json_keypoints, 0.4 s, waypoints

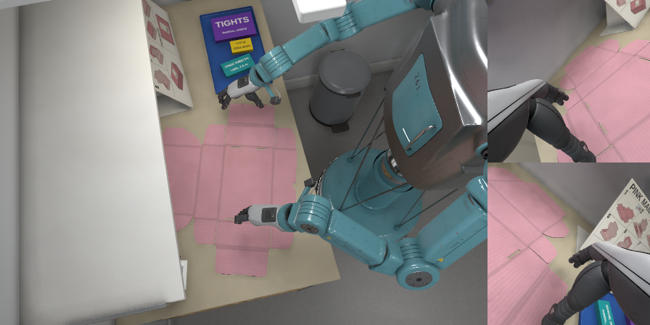R 559 -153 79, -5 2 -100, 99 -12 -5, 96, tips 15 -12 123, 21 106 124, 4 106 125. L 531 221 129, 1 -6 -100, -99 14 -2, 96, tips 15 12 123, 21 -106 124, 4 -106 125. Base. Camera 571 438 1135, 0 -35 -94, -100 7 -2
{"right": {"points": [565.3, -154.4, 198.6, 501.6, -145.8, 81.8, 616.7, -159.3, 75.7], "thumb": [15.0, -12.0, 123.1], "index": [21.2, 105.7, 124.2], "middle": [4.0, 106.3, 125.3]}, "left": {"points": [529.2, 228.3, 248.4, 473.1, 229.5, 127.5, 588.0, 213.4, 129.7], "thumb": [15.2, 12.0, 123.1], "index": [21.2, -105.7, 124.2], "middle": [4.1, -106.2, 125.3]}, "base": [0.0, 0.0, 0.000]}

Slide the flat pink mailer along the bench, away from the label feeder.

{"right": {"points": [574.1, -147.5, 159.7, 510.4, -138.4, 42.9, 625.0, -154.7, 36.7], "index": [21.2, 105.6, 124.3]}, "left": {"points": [604.3, 277.6, 219.3, 545.4, 282.8, 99.8, 660.1, 265.3, 98.8]}}
